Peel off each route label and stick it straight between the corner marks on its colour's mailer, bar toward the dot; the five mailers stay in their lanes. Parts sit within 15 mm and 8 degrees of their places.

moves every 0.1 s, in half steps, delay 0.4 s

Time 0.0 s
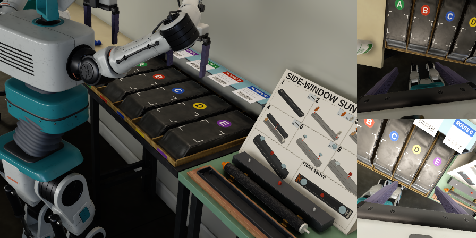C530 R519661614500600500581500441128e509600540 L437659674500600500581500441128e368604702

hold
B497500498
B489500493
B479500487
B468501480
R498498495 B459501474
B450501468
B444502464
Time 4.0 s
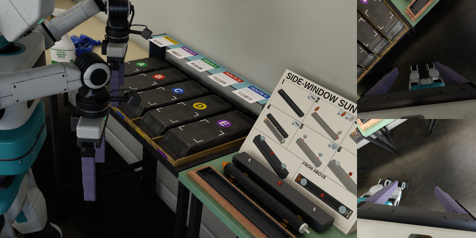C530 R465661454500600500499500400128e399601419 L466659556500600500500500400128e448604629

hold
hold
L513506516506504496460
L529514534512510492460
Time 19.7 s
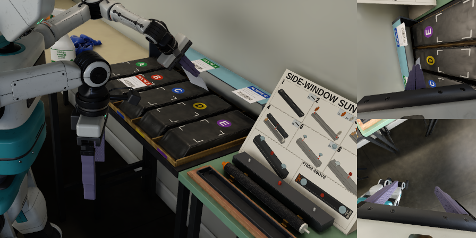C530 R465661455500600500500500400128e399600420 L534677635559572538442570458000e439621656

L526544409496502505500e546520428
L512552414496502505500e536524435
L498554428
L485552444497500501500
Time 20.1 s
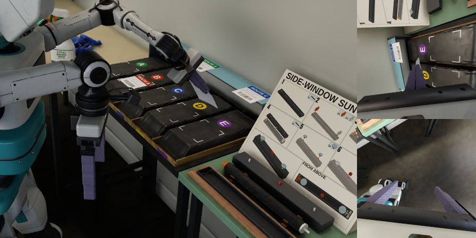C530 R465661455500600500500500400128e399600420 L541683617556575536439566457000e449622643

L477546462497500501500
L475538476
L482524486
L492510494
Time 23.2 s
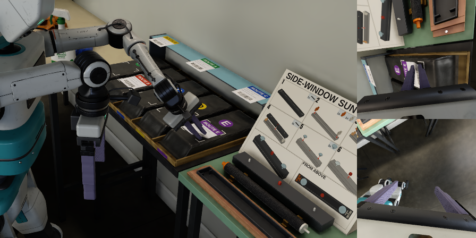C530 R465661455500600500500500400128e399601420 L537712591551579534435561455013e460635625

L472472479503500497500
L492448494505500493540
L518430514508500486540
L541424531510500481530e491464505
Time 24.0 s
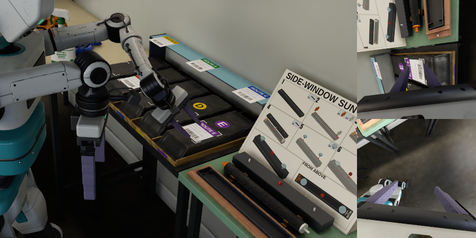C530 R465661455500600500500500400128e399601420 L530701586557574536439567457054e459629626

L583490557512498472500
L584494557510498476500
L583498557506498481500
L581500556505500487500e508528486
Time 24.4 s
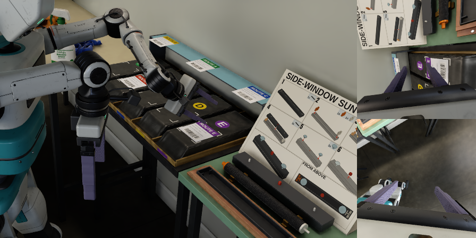C530 R465661455500600500500500400128e399600420 L544690596570558542456581462066e458626627

L574500551503500493500e509524480
L566500545502500496500e510526476
L554502536501500498500
L544502529
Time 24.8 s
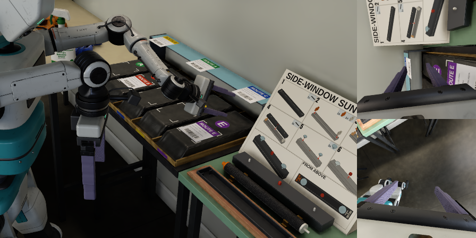C530 R465661455500600500500500400128e399600420 L563688608578541547472590467066e460633625

L535502521
L526502515
L514502508
hold
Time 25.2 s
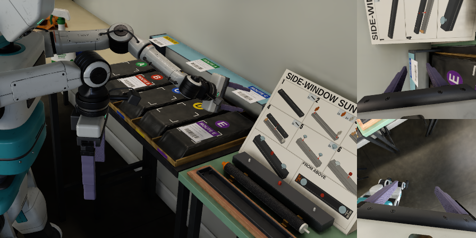C530 R465661455500600500500500400128e399600420 L577688618579538548475592469066e462638620

hold
hold
hold
L500498500500500500460
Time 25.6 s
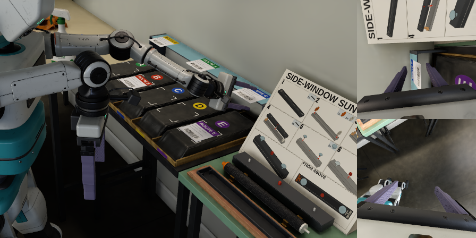C530 R465661455500600500500500400128e399600420 L583689622579538548475592469066e463642617

L500498500500500500460
L500500500500500500460
hold
L500500500500500500460
L500500500500500500472
hold
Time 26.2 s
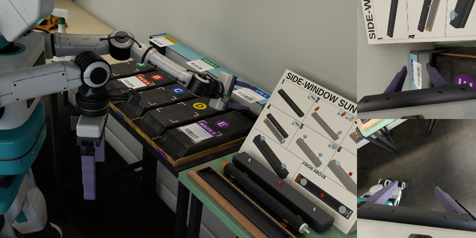C530 R465661455500600500500500400128e399600420 L583688622579538548475592469060e463642617

hold
hold
hold
L497494497
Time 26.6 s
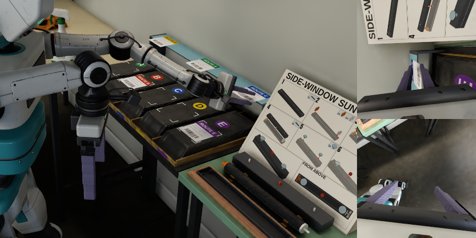C530 R465661455500600500500500400128e399600420 L583688622579538548475592469007e463642617

L494476493498502504500
L481452490498502506500
L464438483496502509500
L447432486495500511500e479430543
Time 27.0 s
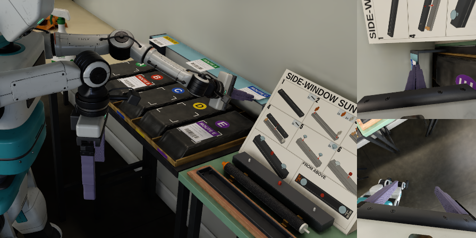C530 R465661455500600500500500400128e399600420 L583688622579537548476592469000e463642617

L431436495496500514500e471428553
L414448507497502516500e461434566
L404466522497502518500e454446574
L399486538497500518500e446464581
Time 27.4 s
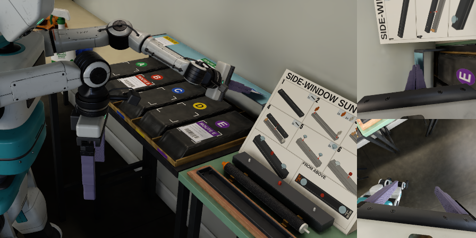C530 R465661455500600500500500400128e399600420 L577677620578542546471590468000e461634622

L402504552495500517500e442476582
L407514561492500518500
L411522567492500518500
L416528566491500516500
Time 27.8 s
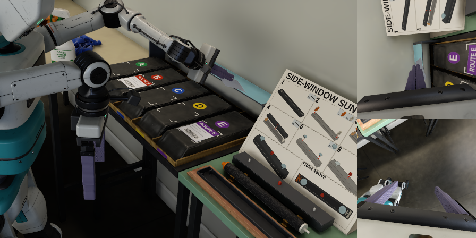C530 R465661455500600500500500400128e399600420 L559668622573552544460585466000e453620636

L417534569491500516500
L417538567493498517500
L420542566493498517500e432524554
L422544562491500516500e426528551
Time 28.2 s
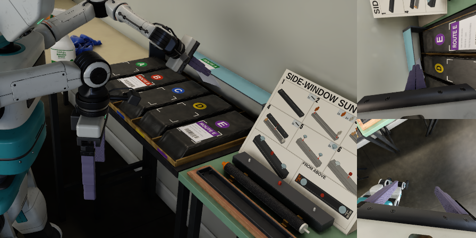C530 R465661455500600500500500400128e399600420 L539671635567562541450578463000e440618654

L420548560491500516500e423536548
L421556549492500514500
L422564535493500512500
L432564517496500509500
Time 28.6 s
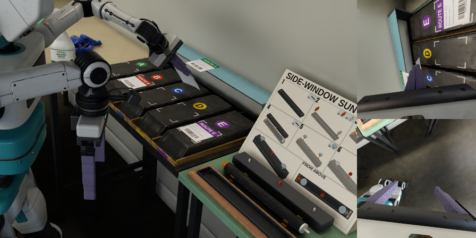C530 R465661455500600500500500400128e399600420 L522680649559572537442570458000e424623668

L444558498498500506500
L455550488498498504500
L468538484
L481524488499500502500
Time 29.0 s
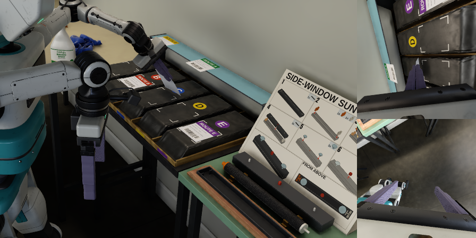C530 R465661455500600500500500400128e399600420 L505692659552579532435561455000e408632677

L492510494
hold
hold
hold
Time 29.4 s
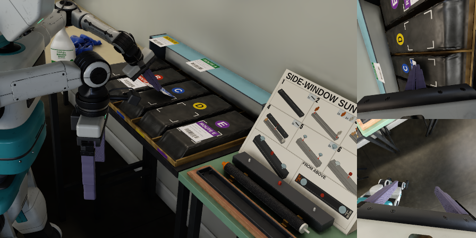C530 R465661455500600500500500400128e399600420 L496702656550580532434560454000e402637679

L495514496
L489528491
L491534492e504514500
L493534495499500502500e507514499
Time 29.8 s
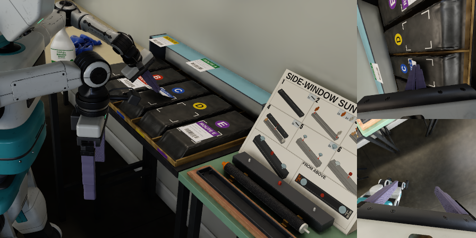C530 R465661455500600500500500400128e399600420 L495703656550581532434559454000e402638680

L496534498
L500528500500500500513
L498518499
L498510499
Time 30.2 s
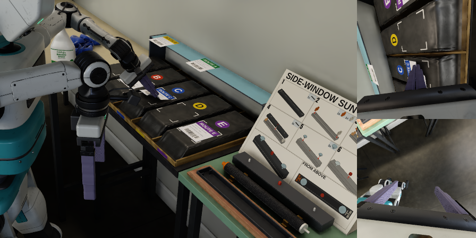C530 R465661455500600500500500400128e399600420 L493708655550581532434559454000e402639680

L498508499
hold
hold
hold
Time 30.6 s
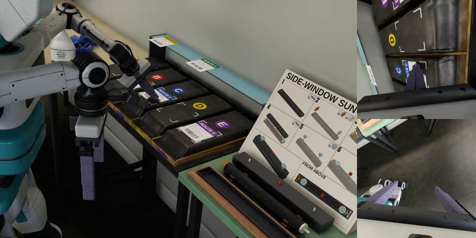C530 R465661455500600500500500400128e399600420 L493710654551580533434560455000e403640679

hold
hold
L488498493
L474498485
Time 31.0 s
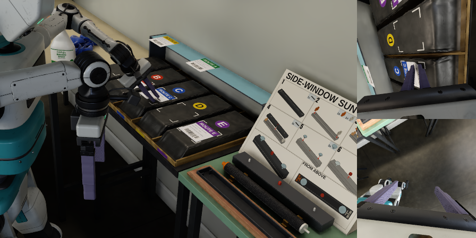C530 R465661455500600500500500400128e399600420 L493711654549581532433559454013e403640679

L463498476
L462494473501500498527
L475468481502500496500
L495440496505500493540
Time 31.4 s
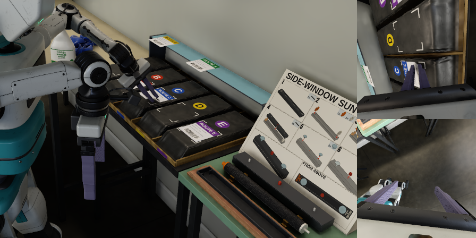C530 R465661455500600500500500400128e399600420 L491711653549581531433559454013e402640680

L525422519509498484540
L552420537509498478528
L573434553510498472500
L587454561511498470500
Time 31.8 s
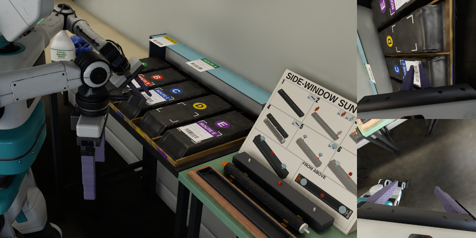C530 R465661455500600500500500400128e399600420 L485706649551579532435561454027e399641680

L592474565510498472500
L594486566509498473500
L594494566507498477500e534486491
L593496563505500483500e543484490
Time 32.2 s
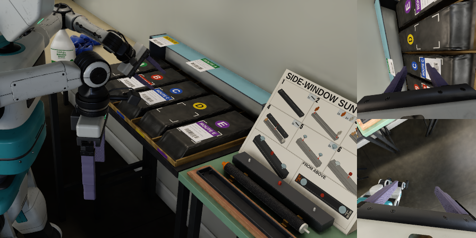C530 R465661455500600500500500400128e399600420 L497691658564567538448574458066e397641681

L589496561505500489500
L581502556502500494500
L567502546502500496500
L554502536
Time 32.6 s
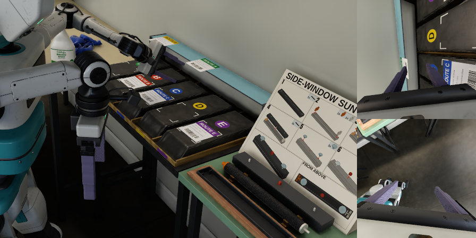C530 R465661455500600500500500400128e399600420 L518688672574552543462584462066e403640680

L541500526
L529500519
L515502511
hold
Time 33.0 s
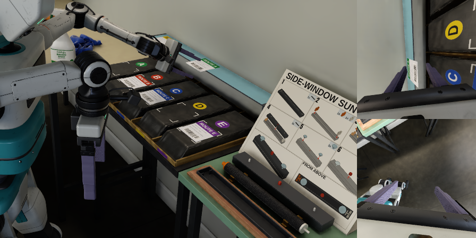C530 R465661455500600500500500400128e399600420 L534688683576548544466587463066e413637676

hold
hold
L500500500
L500500500500500500460
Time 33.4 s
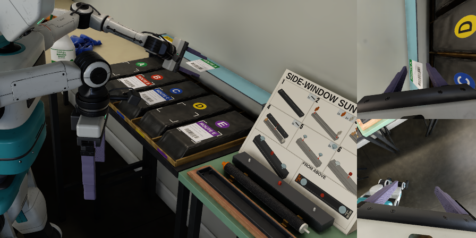C530 R465661455500600500500500400128e399600420 L540688687576548544466587463066e418637674

L500500500500500500460
L500500500500500500460
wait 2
L500500500500500500460
L501500498500500500472
hold
L502500496
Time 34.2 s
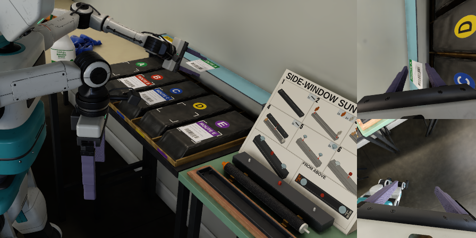C530 R465661455500600500500500400128e399600420 L540688687576548544466587463049e418637674

L498486495497502501500
L491464492497502503500
L474442485497502507500
L456434486498500510500e465482511
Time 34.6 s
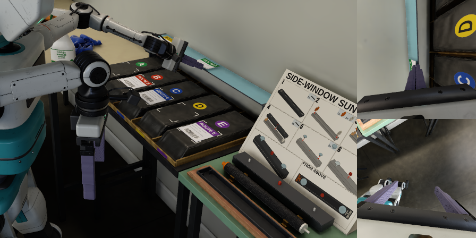C530 R465661455500600500500500400128e399600420 L539687687576548544466587464000e417637674

L439436491498500510500e453488515
L420444499499502513500
L407460515498502514500
L401478530497500516500
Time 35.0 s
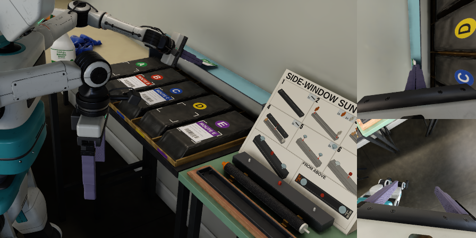C530 R465661455500600500500500400128e399600420 L537680685575551543463585463000e414635676

L403498546496500516500
L405512555496500516500
L409522561494500515500
L414526564495500513500
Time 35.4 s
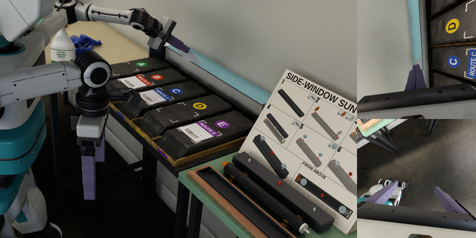C530 R465661455500600500500500400128e399600420 L520668685570558542456581462000e401636680

L417532567495500513500e447552493
L418538565494500515500e452548491
L421540564492500514500
L421544564493500512500
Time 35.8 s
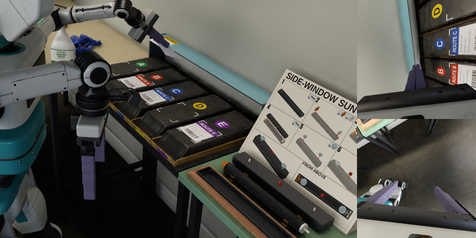C530 R465661455500600500500500400128e399600420 L500670696564566539447575460000e386646681

L422546561495500513500
L420552555495498513500e467530486
L422560541495498511500
L427566524494500508500
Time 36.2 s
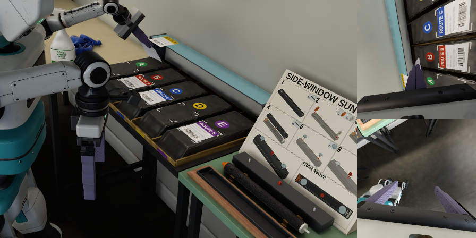C530 R465661455500600500500500400128e399600420 L482677710557574535439567457000e374655679

L438562504495500507500
L449554492
L463542484e468526478
L476530485501500503500e477522482
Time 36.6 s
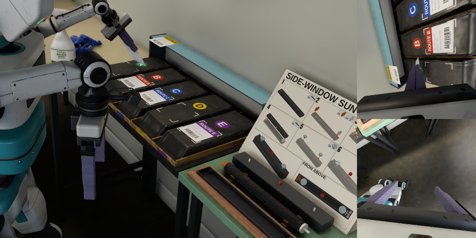C530 R465661455500600500500500400128e399600420 L465689722550580532434560454000e366662676

L487516490
hold
hold
hold
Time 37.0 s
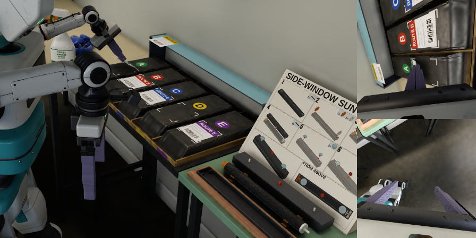C530 R465661455500600500500500400128e399600420 L454700721548582530433557453000e356668671

L494514498501498503500
L487530495503496503500
L488536493
L495534496
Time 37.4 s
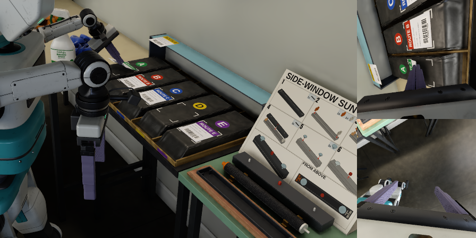C530 R465661455500600500500500400128e399600420 L452703720547583530432556453000e355669670

L498534499e496512494
L498528499500500500513
L498518499
L498510499
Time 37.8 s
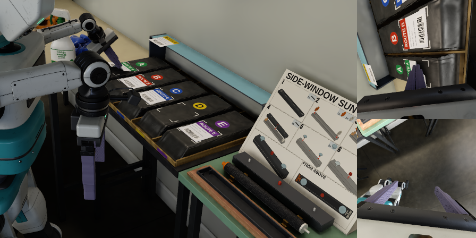C530 R465661455500600500500500400128e399600420 L450708719546583532432556453000e352670668

hold
hold
hold
hold
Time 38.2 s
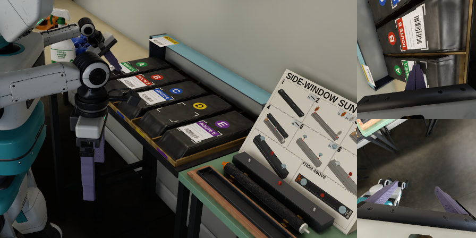C530 R465661455500600500500500400128e399600420 L450710719547582534433558454000e351672667

L500498500
hold
hold
hold
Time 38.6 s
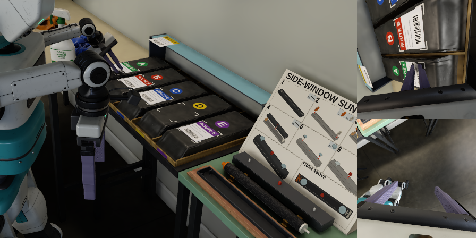C530 R465661455500600500500500400128e399600420 L450712719546583532432556453013e352671668

L486498492
L471498481500498500500
L461498475e468514473
L462494473500500500529e469514472
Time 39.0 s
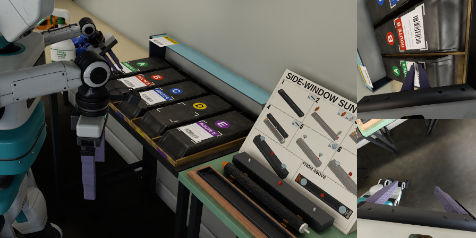C530 R465661455500600500500500400128e399600420 L450711719546583532432556453013e352671668

L475468483502500496500e478508480
L495440496503500493540e493500495
L527422518505502487540e515494515
L554420536508502482534e534490527
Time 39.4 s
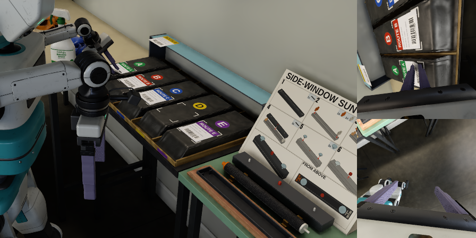C530 R465661455500600500500500400128e399600420 L445711716545583533432556452013e347673664

L573434553507500477500e545492532
L585454562506498474500e550492532
L592472565504498476500e554490531
L594484566505500478500e558482533
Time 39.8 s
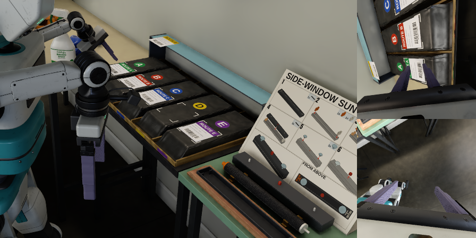C530 R465661455500600500500500400128e399600420 L444700715550579535436561454053e346673663

L594492566503500482500e560476532
L595498564504498484500e567468532
L589500561503498488500e569456531
L581502556e571446528
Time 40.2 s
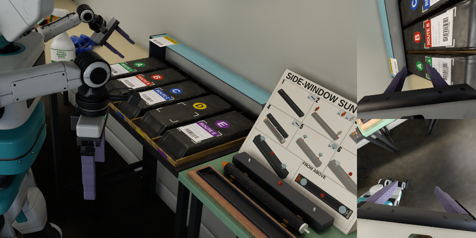C530 R465661455500600500500500400128e399600420 L461689727563568538447573456066e357671670

L567500548502500496500e562440522
L555500540e556434517
L540502530e547442511
L528502521
